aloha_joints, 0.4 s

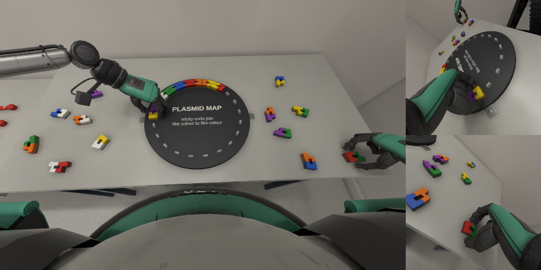R joints 85 140 -110 131 91 -28 -20, 226 -479 17, 1 0 -100, 100 4 1, 42, tips 15 19 124, 23 76 126, 6 76 125, -10 40 66, -21 39 59. L joints 98 62 -111 110 119 -50 -63, 404 151 29, 0 0 -100, 8 100 0, 25, tips 15 -26 124, 23 -66 126, 6 -66 125, -10 -43 56, -22 -42 51. Torso joints 270. Base. Head -2 58. Camera 108 -3 443, 44 -2 -90, -4 -100 0
[1.715, 1.090, -1.935, 1.924, 2.076, -0.874, -1.103, 0.26, 0.015, -0.026, 0.124, 0.023, -0.066, 0.126, 0.006, -0.066, 0.125, -0.010, -0.043, 0.056, -0.022, -0.042, 0.051, 1.477, 2.446, -1.918, 2.290, 1.588, -0.483, -0.342, 0.44, 0.015, 0.019, 0.124, 0.023, 0.076, 0.126, 0.006, 0.076, 0.125, -0.010, 0.040, 0.066, -0.021, 0.039, 0.059, 0.270, 0.000, 0.000, 0.000, -0.043, 1.017]

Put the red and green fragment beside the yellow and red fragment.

[1.709, 1.086, -1.933, 1.919, 2.074, -0.871, -1.105, 0.11, 0.016, -0.039, 0.121, 0.023, -0.059, 0.124, 0.006, -0.060, 0.123, -0.011, -0.042, 0.056, -0.021, -0.042, 0.051, 1.477, 2.443, -1.919, 2.288, 1.584, -0.482, -0.337, 0.38, 0.015, 0.024, 0.124, 0.023, 0.070, 0.126, 0.006, 0.071, 0.125, -0.010, 0.040, 0.066, -0.021, 0.039, 0.059, 0.270, 0.000, 0.000, 0.000, -0.043, 1.016]
